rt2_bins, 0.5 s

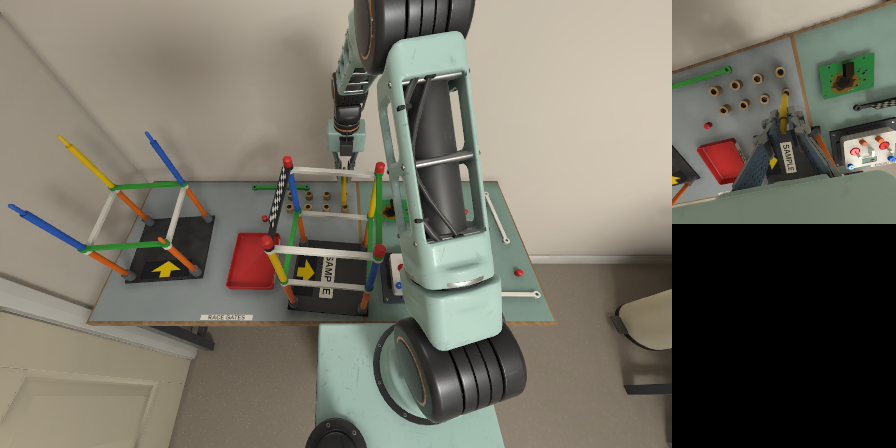R 559 108 188, 1 0 -100, 0 -100 0, 14. Base. Head 0 57. Camera -10 135 807, 54 0 -84, 0 -100 0

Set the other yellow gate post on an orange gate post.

0 105 193 184 128 128 128 241 128 128 128 128 128
